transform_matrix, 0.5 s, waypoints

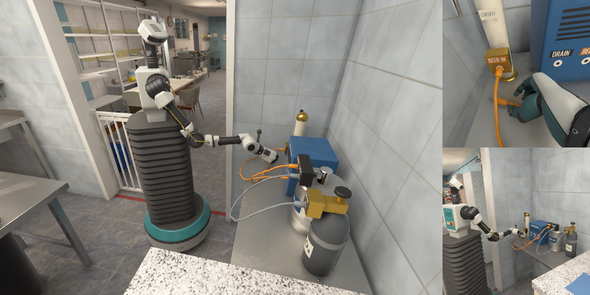R 655 -311 38, 46 48 -74, 72 -69 0, 14, tips 15 26 124, 15 67 126, 7 43 74, -10 41 66, -22 39 59. Base. Camera 101 -1275 711, 19 85 -49, 97 -23 -1
matrix: 0.515 0.722 0.463 0.655 0.535 -0.692 0.484 -0.311 0.670 -0.002 -0.742 0.038; gripper: 0.014; thumb: 0.015 0.026 0.124; index: 0.015 0.067 0.126; middle: 0.007 0.043 0.074; ring: -0.010 0.041 0.066; little: -0.022 0.039 0.059
base: 0.000 0.000 0.000

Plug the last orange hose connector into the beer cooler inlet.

matrix: 0.524 0.710 0.471 0.678 0.526 -0.704 0.477 -0.285 0.670 -0.002 -0.742 0.016; index: 0.015 0.067 0.125; little: -0.021 0.039 0.059
base: 0.000 0.000 0.001
